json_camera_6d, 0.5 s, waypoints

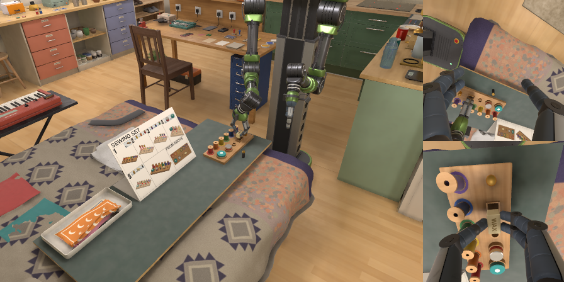R 160 -49 1785, 3 83 55, 83 29 -48, 17, tips 0 -17 144, 12 18 146, -12 17 146. L 381 -105 1541, 0 83 56, -25 54 -80, 100, tips 0 59 146, 12 -58 146, -12 -58 146. Base. Camera 1042, -1 -83 -56
{"right": {"position": [0.160, -0.049, 1.785], "rotation": [0.555, -0.473, 0.684, 0.831, 0.289, -0.475], "gripper": 0.017, "thumb": [0.000, -0.017, 0.144], "index": [0.012, 0.018, 0.146], "middle": [-0.012, 0.017, 0.146]}, "left": {"position": [0.381, -0.105, 1.541], "rotation": [0.969, 0.137, -0.208, -0.249, 0.541, -0.803], "gripper": 0.100, "thumb": [0.000, 0.059, 0.146], "index": [0.012, -0.058, 0.146], "middle": [-0.012, -0.058, 0.146]}, "base": [0.000, 0.000, 0.000]}

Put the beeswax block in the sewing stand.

{"right": {"position": [0.162, -0.042, 1.792], "rotation": [0.560, -0.471, 0.681, 0.828, 0.292, -0.478], "gripper": 0.002, "thumb": [0.000, -0.008, 0.141], "index": [0.012, 0.011, 0.144], "middle": [-0.012, 0.009, 0.143]}, "left": {"position": [0.381, -0.105, 1.541], "rotation": [0.969, 0.136, -0.208, -0.249, 0.541, -0.803], "gripper": 0.100, "thumb": [0.000, 0.059, 0.146], "index": [0.012, -0.058, 0.147], "middle": [-0.012, -0.058, 0.147]}, "base": [0.000, 0.000, 0.000]}
